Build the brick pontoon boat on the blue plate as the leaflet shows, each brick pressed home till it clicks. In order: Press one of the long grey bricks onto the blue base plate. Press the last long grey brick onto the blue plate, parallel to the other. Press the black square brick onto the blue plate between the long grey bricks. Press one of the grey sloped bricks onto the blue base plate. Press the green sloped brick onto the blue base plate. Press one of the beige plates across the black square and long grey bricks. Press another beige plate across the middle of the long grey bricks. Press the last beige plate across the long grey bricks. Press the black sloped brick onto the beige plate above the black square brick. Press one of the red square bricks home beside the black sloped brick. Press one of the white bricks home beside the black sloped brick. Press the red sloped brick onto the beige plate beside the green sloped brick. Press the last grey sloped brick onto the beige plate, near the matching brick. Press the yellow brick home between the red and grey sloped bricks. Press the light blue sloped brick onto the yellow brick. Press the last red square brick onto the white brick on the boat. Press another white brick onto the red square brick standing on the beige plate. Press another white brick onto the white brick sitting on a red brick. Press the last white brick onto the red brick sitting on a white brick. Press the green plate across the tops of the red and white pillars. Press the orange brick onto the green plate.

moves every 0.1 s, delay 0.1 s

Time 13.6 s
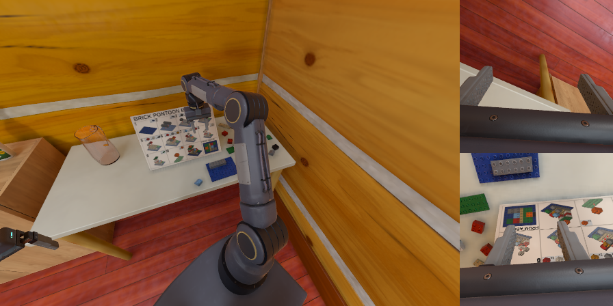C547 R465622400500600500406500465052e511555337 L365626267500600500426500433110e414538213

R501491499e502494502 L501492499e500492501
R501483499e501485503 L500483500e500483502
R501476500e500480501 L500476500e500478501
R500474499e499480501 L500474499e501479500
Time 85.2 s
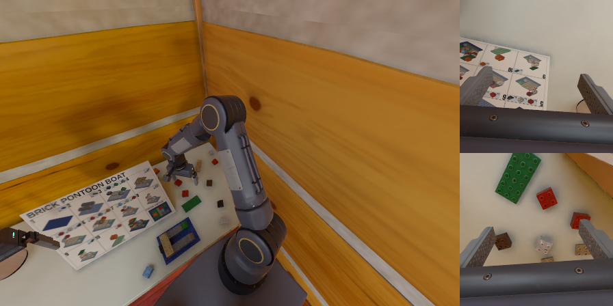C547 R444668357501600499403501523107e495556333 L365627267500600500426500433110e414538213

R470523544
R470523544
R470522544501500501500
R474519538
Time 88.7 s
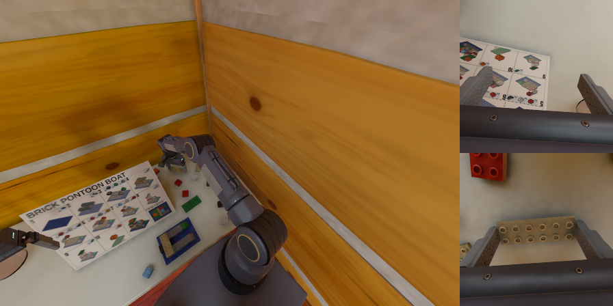C547 R422690391500600500403500524094e478591347 L365627267500600500426500433110e415538213

R544480466500509500500e530445493
R547485460500511499500e528450488
R540487453499512499500
R530487447499512499500
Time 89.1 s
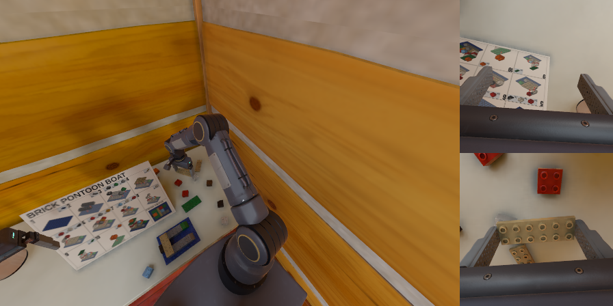C547 R438683379499600501407499536094e488573344 L365627267500600500426500433110e415538213

R516486442499512499500
R504485438499512500500
R493486437499513500500
R487486440500512499500
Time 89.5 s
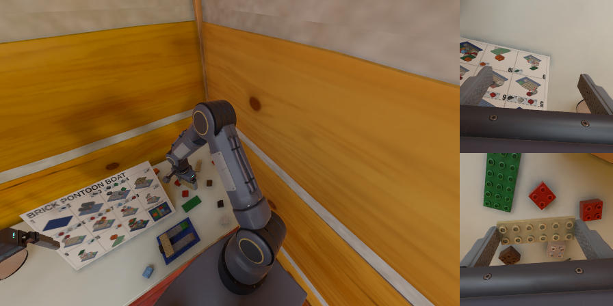C547 R445677354499600500415499552094e491557332 L365627267500600500426500433110e414538213

R485486440500512499500
R485487439499512500500
R485489439499512501500
R484493441500512500500e486493467
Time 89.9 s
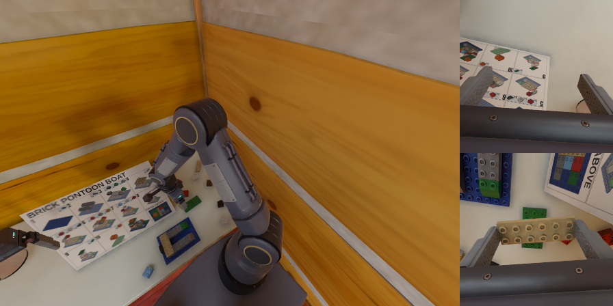C547 R439671328500600500426500567094e485549316 L365627267500600500426500433110e415538213

R487505450500512500500
R491516462499511500500
R495519477499508500500
R498517490500504501500
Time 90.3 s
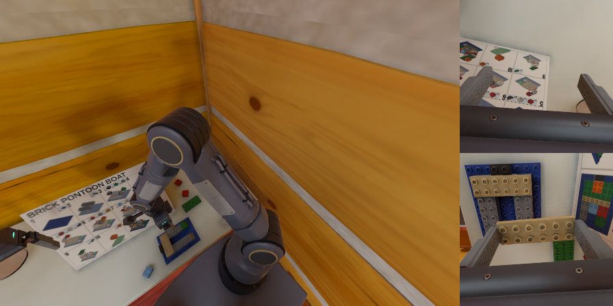C547 R433673307500600500439500579094e476549304 L365627267500600500426500433110e415538214

R500510497500502501500
R501504500
hold
R501500500
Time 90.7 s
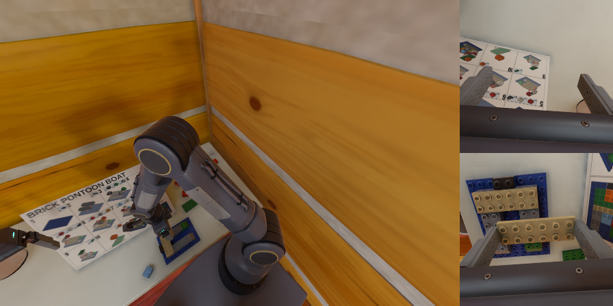C547 R432678304500600500443500582094e472551302 L365627267500600500426500433110e415538214

hold
hold
B499500500
B491501500
B478502501
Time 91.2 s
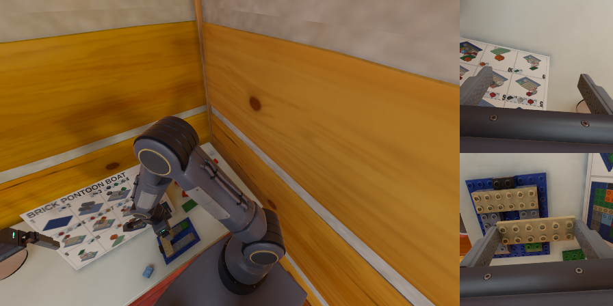C547 R432678304500600500442500582094e472551302 L365627267500600500426500433110e415538213

B470502502
B474501502
B486501501
hold
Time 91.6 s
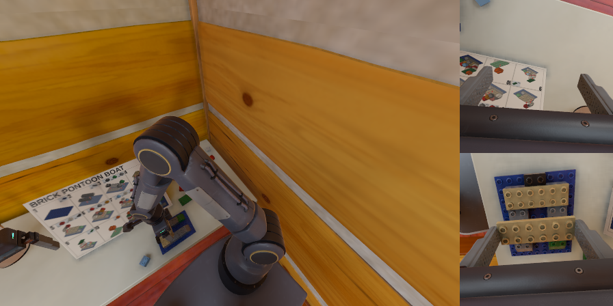C547 R431677304499600500442499582094e471551303 L365626267500600500426500433110e413538215

hold
hold
hold
hold
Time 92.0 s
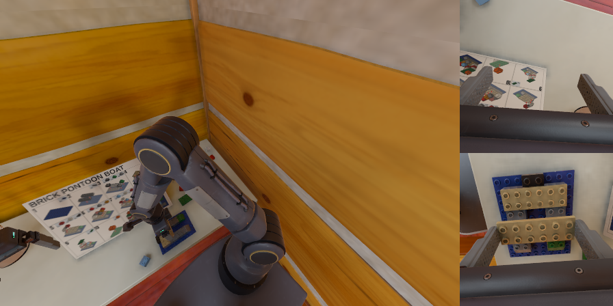C547 R432678304500600500442500582094e472552302 L365627267500600500426500433110e415538213

hold
hold
R501508500
R501517501
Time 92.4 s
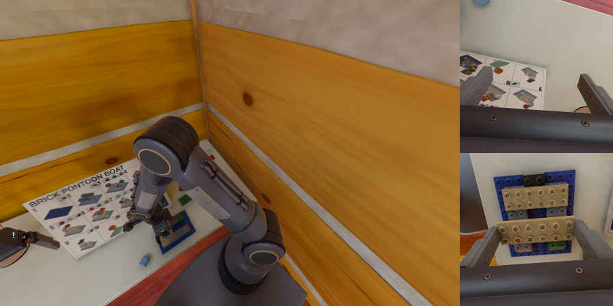C547 R432678304500600500442500582094e472551302 L365627267500600500426500433110e415538213

R500518501
R501514501
R501508500
hold
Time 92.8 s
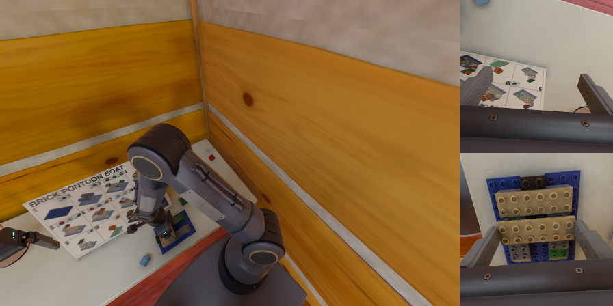C547 R432685304500600500442500582094e467556302 L365627267500600500426500433110e415538213

R501500500
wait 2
R502502500
R502505501
R502506501
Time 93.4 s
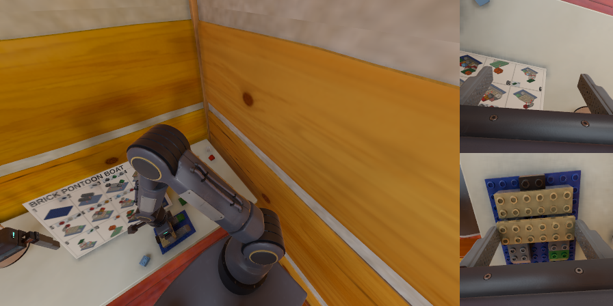C547 R432686305500600500442500582094e466557302 L365627267500600500426500433110e415538213

R501504500
R500502499
R500502499
R500502499
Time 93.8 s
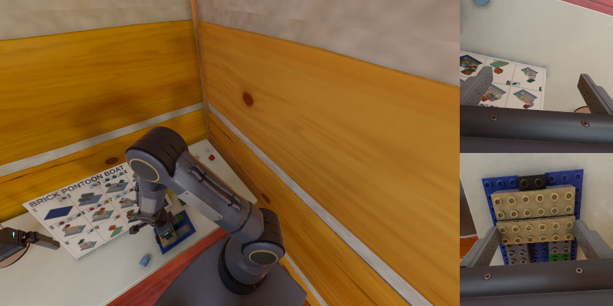C547 R432688305500600500442500582094e464558302 L365627267500600500426500433110e415538213

R501504500
R501507500
R501511500
R501514500
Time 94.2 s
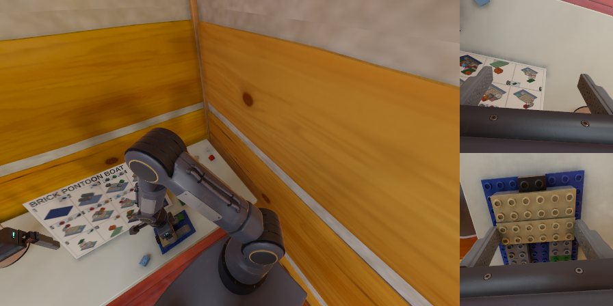C547 R432689305500600500442500582094e464559303 L365627267500600500426500433110e414538214

R501515500
R501515500
R501514500
R501508500
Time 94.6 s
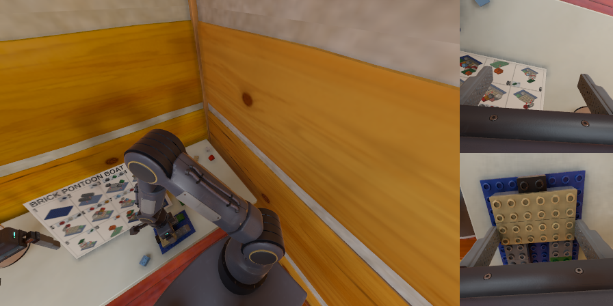C547 R431690305500600500442500582094e463560303 L365627267500600500426500433110e414538214

R501501500
R501500500
hold
hold
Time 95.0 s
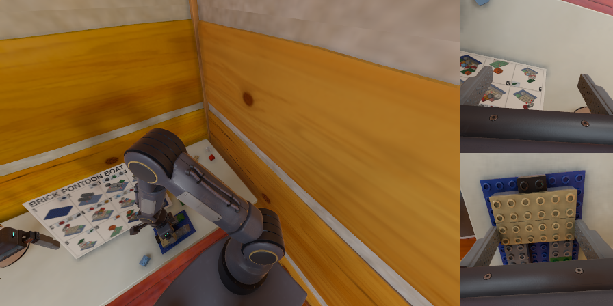C547 R432690305500600500442500582094e464559302 L365626267500600500426500433110e415538214

hold
R502499500500500500513
hold
R501499500
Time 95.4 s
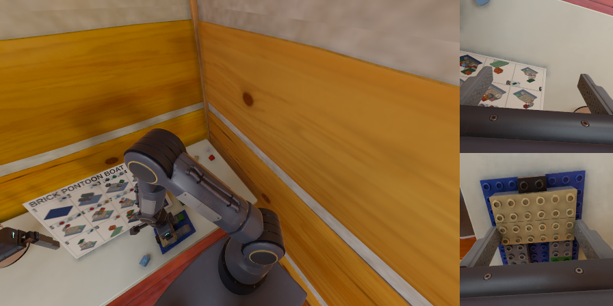C547 R432690305500600500442500582094e464559302 L365626267500600500426500433110e415538213

hold
hold
hold
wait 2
R501489500
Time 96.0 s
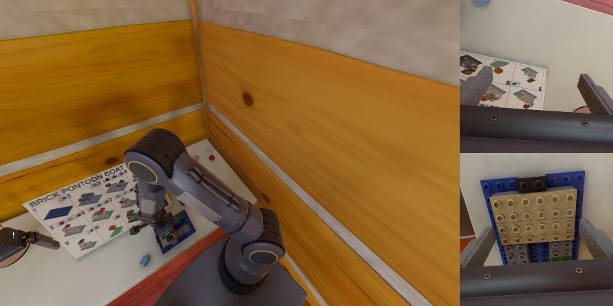C547 R432690305500600500442500582107e464559302 L365627267500600500426500433110e415538213

R501479504
R503477516500502501500
R505481530500504500500
R506487544500507500500e518497529
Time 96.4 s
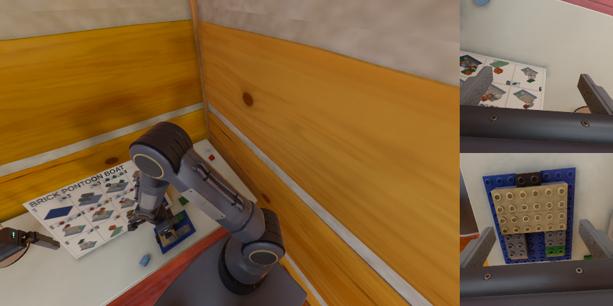C547 R432683308499600500443499582107e469555304 L365627267500600500426500433110e415538214

R507493555500509500500e517503534
R508497560500510500500
R508499560500510500500
R507500559500510500500
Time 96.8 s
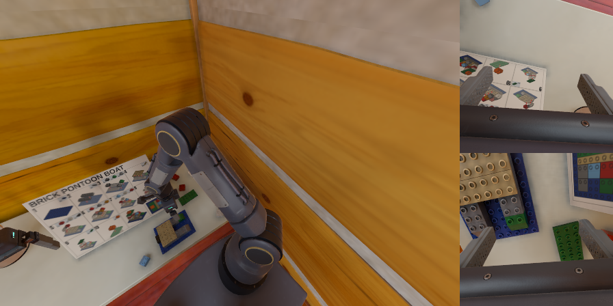C547 R435679333499600500456500590107e478556319 L365626267500600500426500433110e415538213

R508500560500510500500
R508500558501510500500
R507500558501510500500
R507500557500510500500
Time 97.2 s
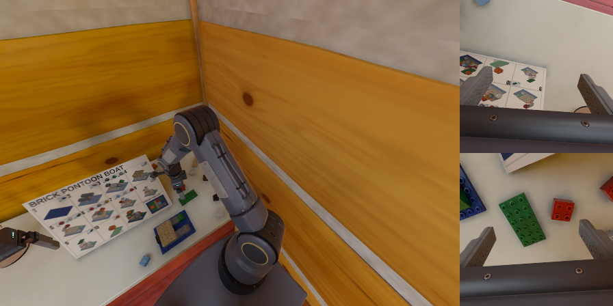C547 R438679359500600500470500595107e481562330 L365626267500600500426500433110e415538213

R507500559500510500500
R507500559501510500500
R507500558501510500500e504529525
R507502557501510500500
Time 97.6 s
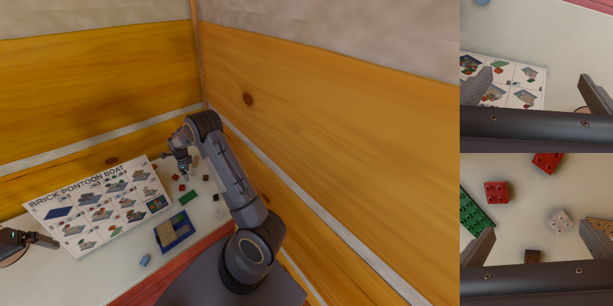C547 R441679385500600500485500599107e483573341 L365626267500600500426500433110e415538213

R507504556501511500500
R506507549500510500500
R505510538500508500500
R503513525501506501500
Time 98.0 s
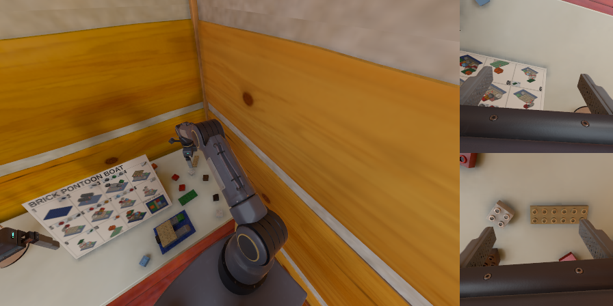C547 R445682407501600499500501600107e483590350 L365626267500600500426500433110e415538213

R501513513
R501507505501501500500
R500502500
hold
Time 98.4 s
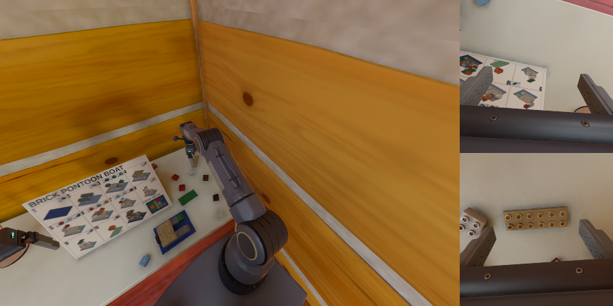C547 R445687413500600500504500600107e483596352 L365626267500600500426500433110e415538213

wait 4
R500499499
hold
hold
hold
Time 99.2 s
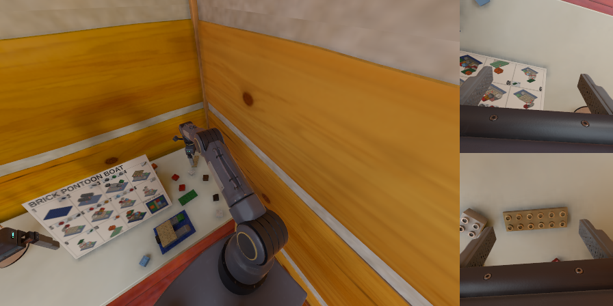C547 R445687412500600500504500600107e483596351 L365626267500600500426500433110e415538213

R501509499
R501519499
R501522499
R501517499
